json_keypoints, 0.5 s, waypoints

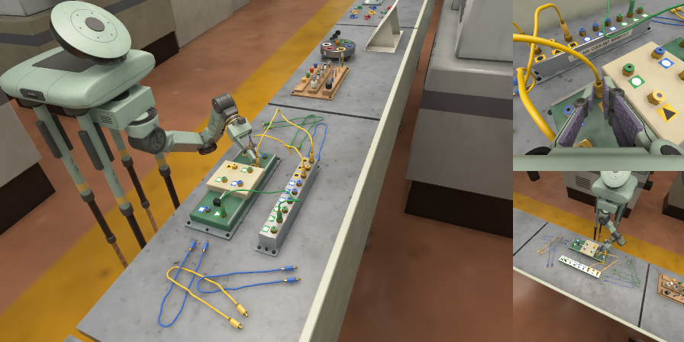R 639 113 93, 69 -39 -61, -52 -85 -5, 13. Base. Camera 1175 -826 893, -39 67 -63, 90 43 -9
{"arm": {"points": [556.2, 159.3, 166.4, 647.6, 126.9, 93.8, 630.4, 99.0, 92.1]}, "base": [0.0, 0.0, 0.000]}

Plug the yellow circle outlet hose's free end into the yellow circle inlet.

{"arm": {"points": [562.9, 156.5, 152.2, 646.7, 120.3, 73.7, 636.2, 103.3, 72.9]}, "base": [0.1, 0.3, 0.000]}
